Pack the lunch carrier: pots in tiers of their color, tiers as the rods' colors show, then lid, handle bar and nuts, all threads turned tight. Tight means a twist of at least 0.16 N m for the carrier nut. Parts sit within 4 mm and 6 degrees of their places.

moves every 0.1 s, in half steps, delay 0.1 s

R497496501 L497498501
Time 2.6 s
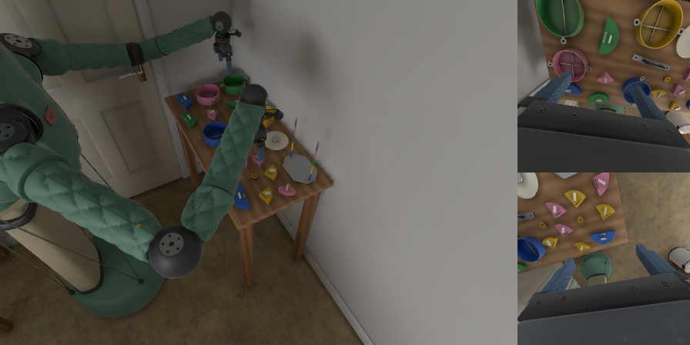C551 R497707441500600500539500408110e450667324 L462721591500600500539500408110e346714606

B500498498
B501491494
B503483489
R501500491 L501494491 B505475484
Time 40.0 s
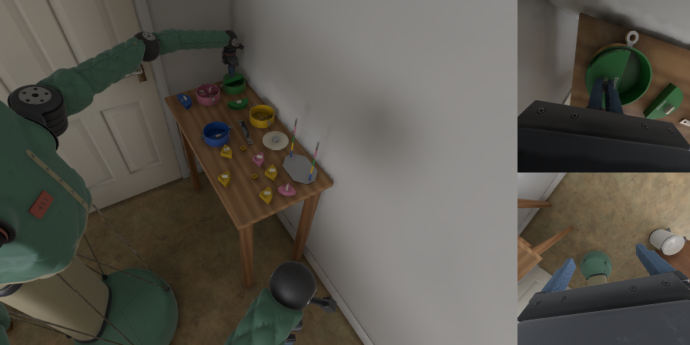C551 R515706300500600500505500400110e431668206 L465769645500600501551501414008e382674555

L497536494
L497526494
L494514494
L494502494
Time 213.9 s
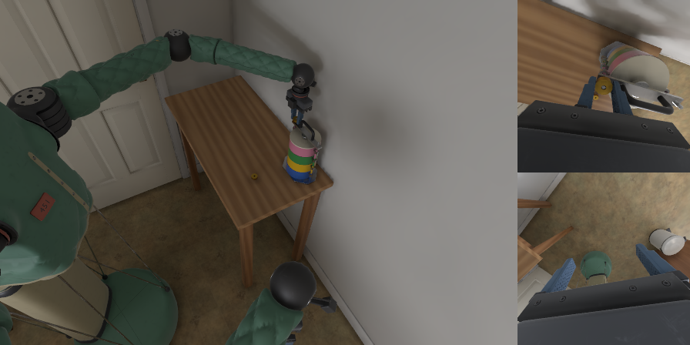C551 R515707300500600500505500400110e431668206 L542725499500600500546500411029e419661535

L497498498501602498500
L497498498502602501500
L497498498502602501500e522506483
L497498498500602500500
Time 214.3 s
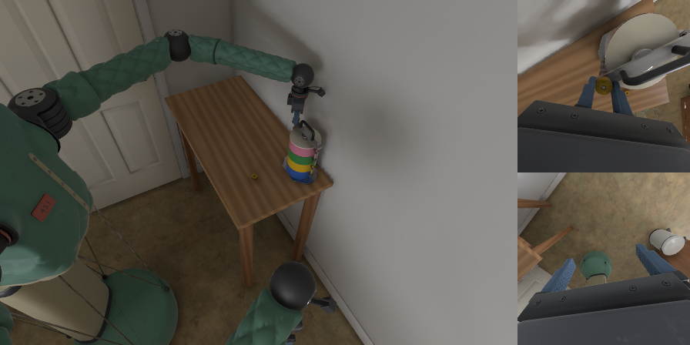C551 R515707300500600500505500400110e431669206 L542725499500600500470500405029e419661535

L497498498500604500500
L497498501500602500500e518504485
L498498499500604500500
L498498499501602498500
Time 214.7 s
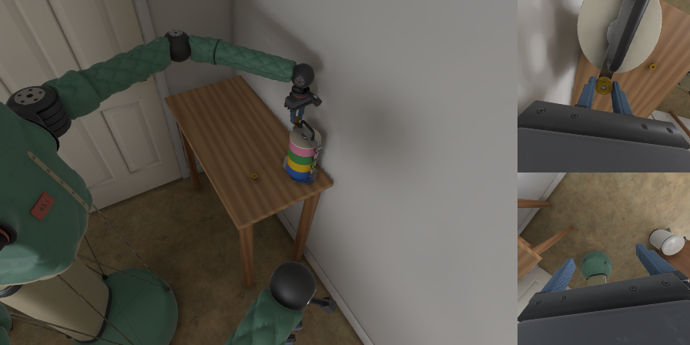C551 R515707300500600500505500400110e431668206 L542725499500600500412500453029e419661535

L498498499501604498500e521504484
Re512508511 L498498499500606500500
L498498499500602500500e518502485
L498498499501602498500
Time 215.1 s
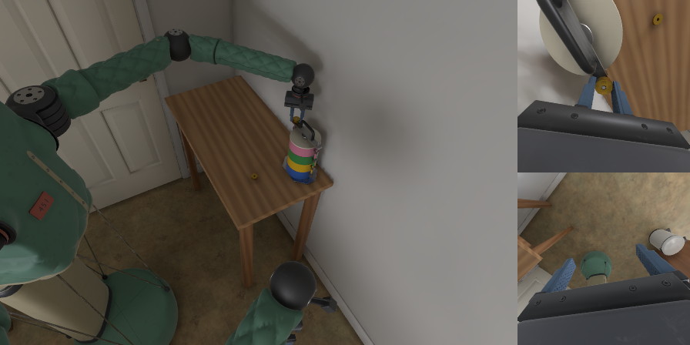C551 R515706300500600500505500400110e431668206 L542725499500600500404500529029e419661535

L498498499501604498500
L498498499500602500500e515506486
L498498499500602500500
L498498499501602498500
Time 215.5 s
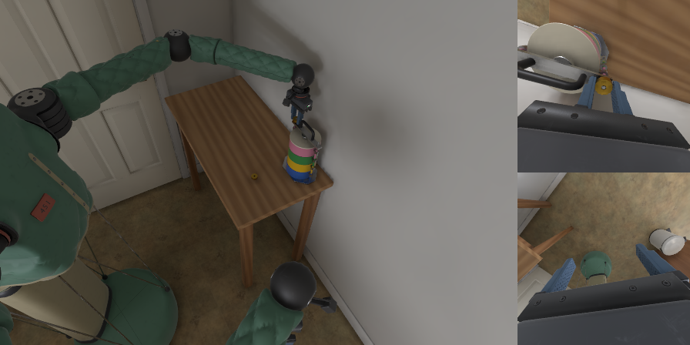C551 R515707300500600500505500400110e431669206 L542725499500600500453500588029e419661535

L498498499501596498510e521504484
L498498499500560500508
hold
hold
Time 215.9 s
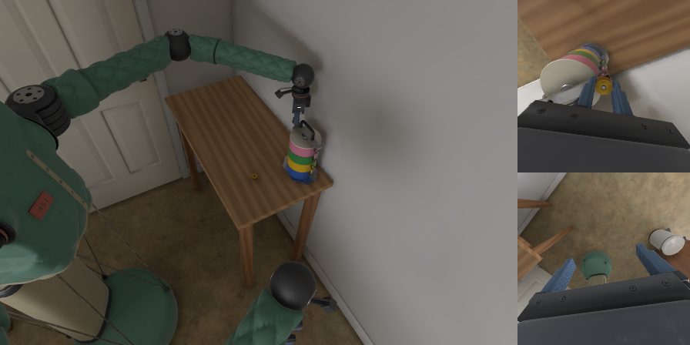C551 R515706300500600500505500400110e431667206 L542725499500600500515500599030e419660535

hold
L497494498
hold
hold
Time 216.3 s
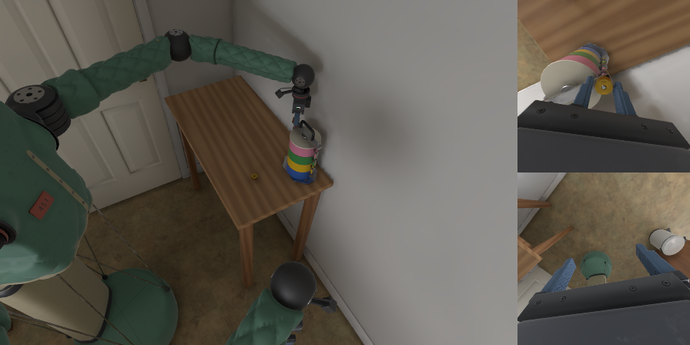C551 R515707300500600500505500400110e431667206 L542726499500600500516500599037e419661535

hold
L498476499500484500500
L498462499500464500500
L498468499500434500500
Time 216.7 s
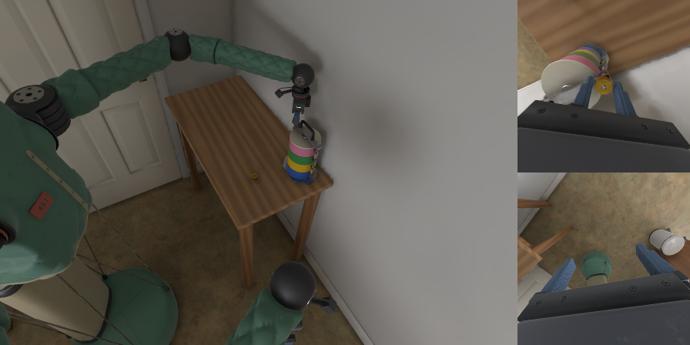C551 R515707300500600500505500400110e431667206 L542724499500600500512500599037e419660535

L497488498500408500500e521500484
L497496498500398500500e521500484
L497496501500394500500
L497498501500396500500
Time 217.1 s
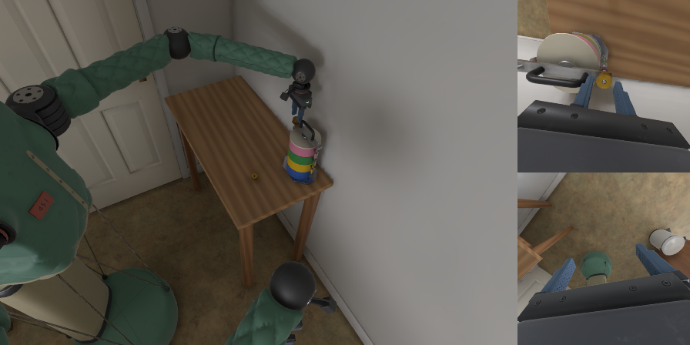C551 R515707300500600500505500400110e431667206 L542720499500600500451500587037e419658535

L497498498500396500500e521504484
L497496498500396500500
L497494498500398500500
L497498498500396500500e518508485
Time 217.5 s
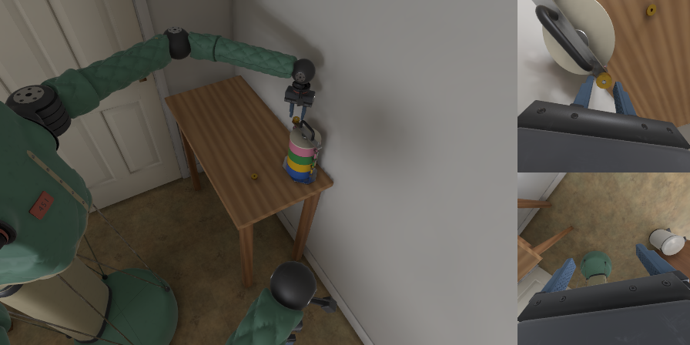C551 R515707300500600500505500400110e431667206 L542720499500600500403500526037e419659535

L498496499500396500500
L498494499500396500500
L497498498500394500500e518504485
L498496499500396500500
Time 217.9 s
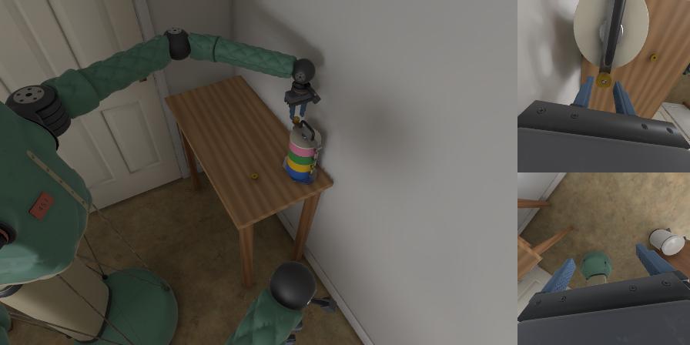C551 R515707300500600500505500400110e431667206 L542720499500600500414500450037e419660535

L498494499500398500500
L497498498500396500500e518504485
L497496498498396499500
L498494499498394499500
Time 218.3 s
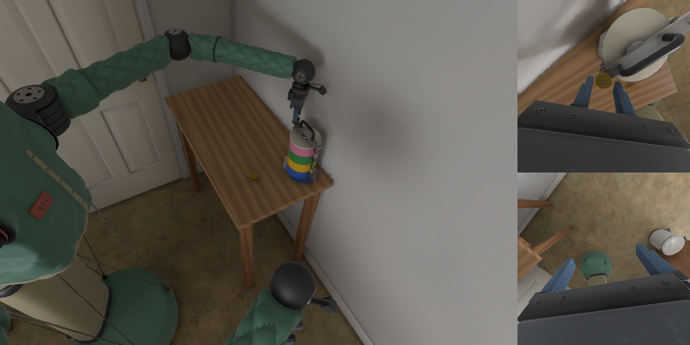C551 R515707300500600500505500400110e431667206 L542721499500600500475500403037e419659535

L496498500500394500500e521506484
L497498498500396500500
L498496499500394500500
L498498499500396500500e522508483
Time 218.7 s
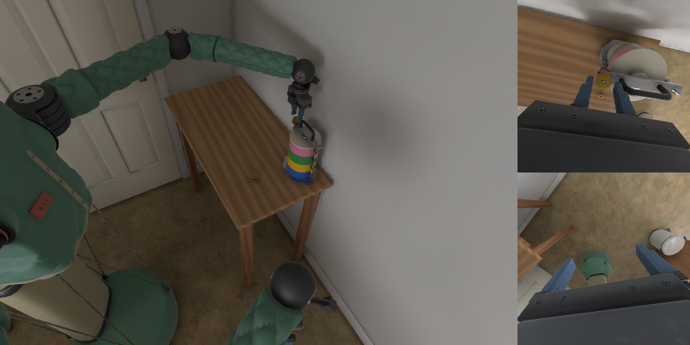C551 R515706300500600500505500400110e431667206 L542720499500600500552500415037e419659535

L498496499500394500500
L497496498500396500500e518506485
L497498498500396500500
L498494499500398500500e518502485
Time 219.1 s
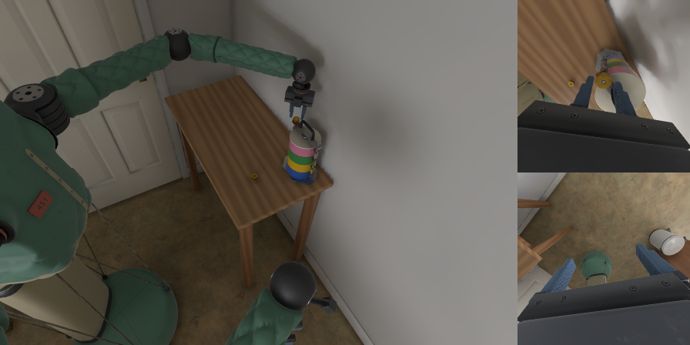C551 R515707300500600500505500400110e431667206 L542721499500600500598500479037e419660535

L498496499500394500500
L497496498501394498500
L497498498501400498500e514508487
L496516500500422500500
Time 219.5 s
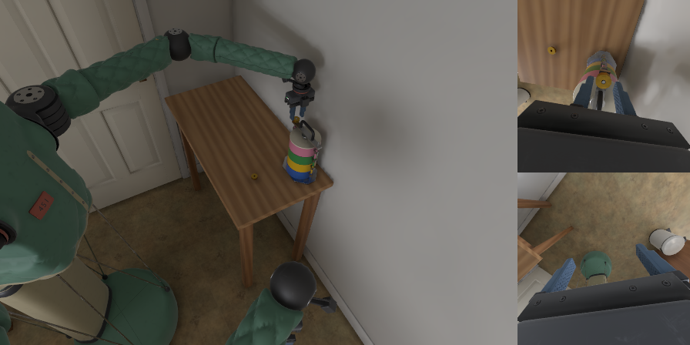C551 R515707300500600500505500400110e431667206 L542721499500600500584500554037e419660535

L498530499500452500500
L498522499500476500500
hold
hold
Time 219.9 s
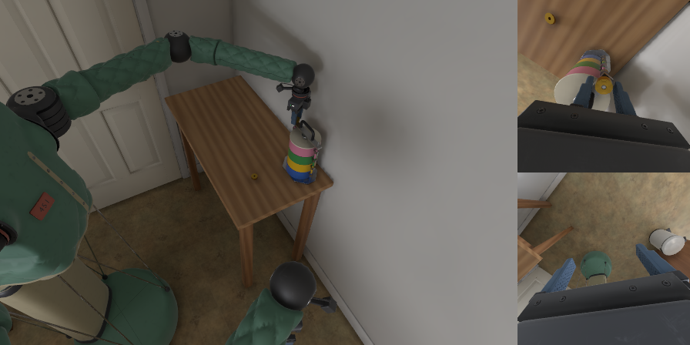C551 R515707300500600500505500400110e431668206 L542725499500600500555500584037e419662535

L497496498500502500485
hold
hold
hold
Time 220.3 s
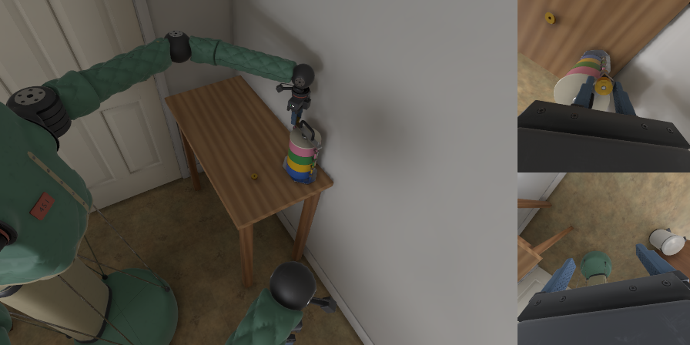C551 R515706300500600500505500400110e431668206 L542725499500600500555500583029e419662535

hold
hold
hold
L498496499501500498504
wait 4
L498496499500542500500
L498496499500586500500
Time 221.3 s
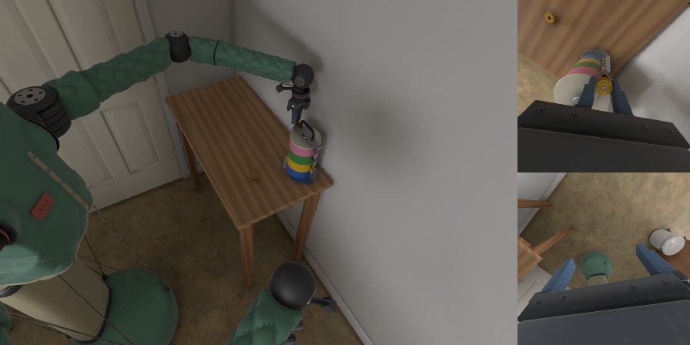C551 R515707300500600500505500400110e431668206 L542725499500600500555500583029e419662535

L498496499500602500500e518502485
L497496498500604500500
L497496498500604500500
L497496498500604500500e521504484
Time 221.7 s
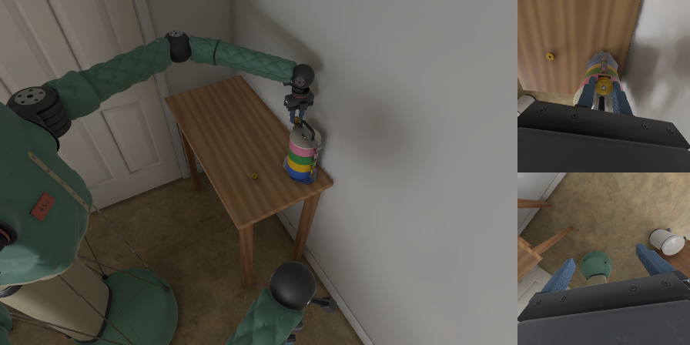C551 R515707300500600500505500400110e431668206 L542725499500600500596500528029e419662535

L497496498500602500500
L497496498500604500500
L497496498500604500500e518504485
L497496498500604500500
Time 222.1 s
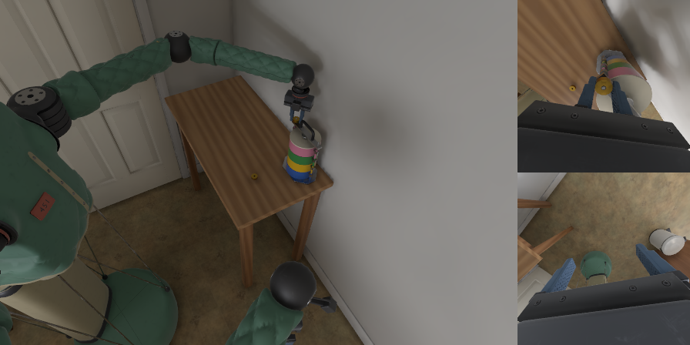C551 R515707300500600500505500400110e431668206 L542726499500600500588500452029e419663535

L497496498500602500500
L497496498500604500500e518504485
L497496498500602500500
L498496499500604500504
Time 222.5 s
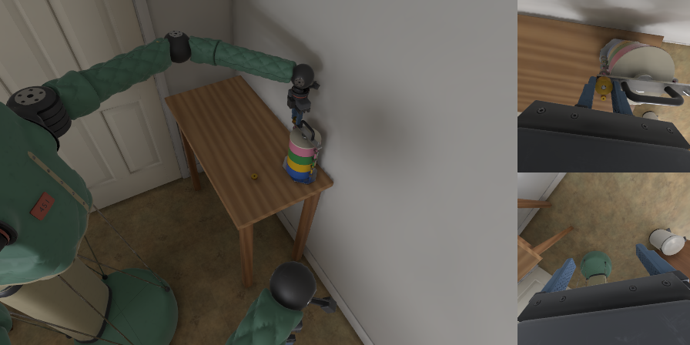C551 R515707300500600500505500400110e431668206 L542726499500600500529500404028e419662535

L498496499500604500500e518502485
L498496499500604500500
L498496499500600500500
L497496498500602500500e518502485
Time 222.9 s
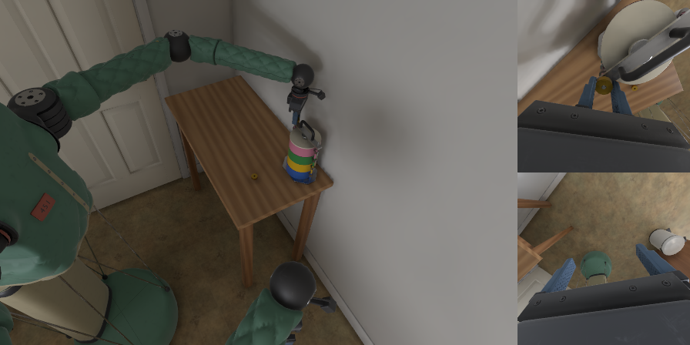C551 R515707300500600500505500400110e431669206 L542726499500600500452500412028e419662535

L497496498501602498500
L497496498500604500500
L497496498500602500500e518506485
L498496496501604498500
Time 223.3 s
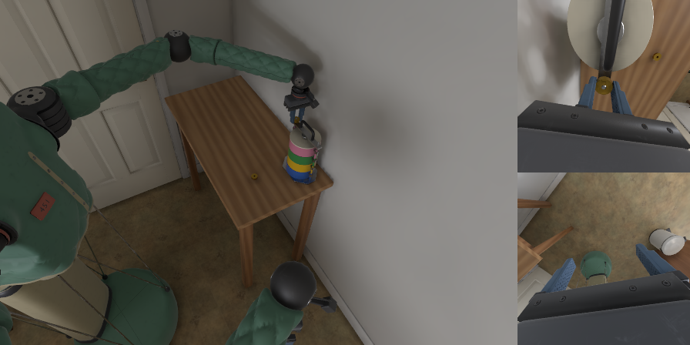C551 R515707300500600500505500400110e431668206 L542726499500600500404500471028e419662535

L497496498500602500500
L497496498500602500500e518502485
L497496498500602500500
L497496498500602500500
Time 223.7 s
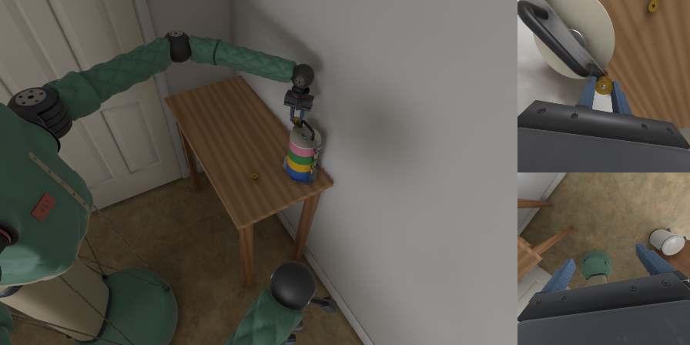C551 R515707300500600500505500400110e431669206 L542726499500600500412500547028e419661535

L497496498501602498500e521506484
L497496498500600500500
L497496498500602500500e522504483
L497496498500596500510
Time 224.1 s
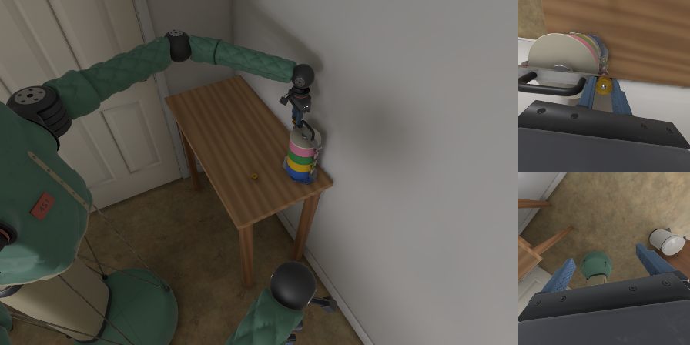C551 R515706300500600500505500400110e431668206 L542726499500600500470500596028e419661535

L497496498500560500500
hold
hold
hold
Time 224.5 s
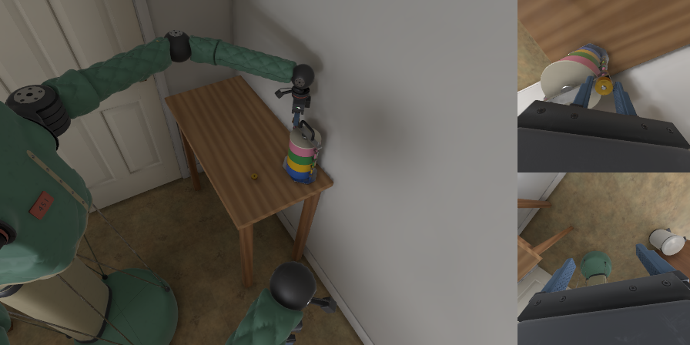C551 R515707300500600500505500400110e431667206 L542726499500600500516500599038e419662535

hold
hold
L497478498500484500500
L497460498500464500500
L498468499500432500500
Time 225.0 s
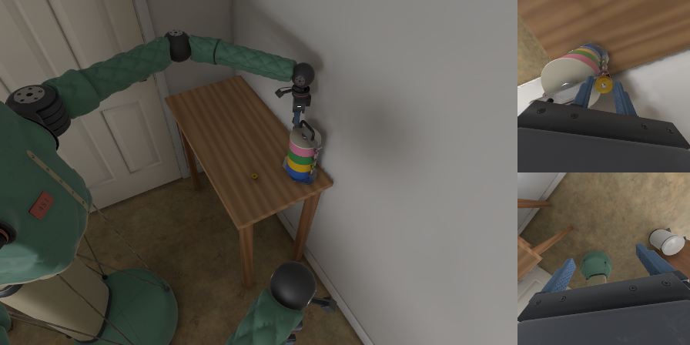C551 R515707300500600500505500400110e431667206 L542723499500600500507500600038e419661535

L496488500500406500500e521502484
L497496498500392500500e521502484
L498498499500392500500
L498500499500388500500
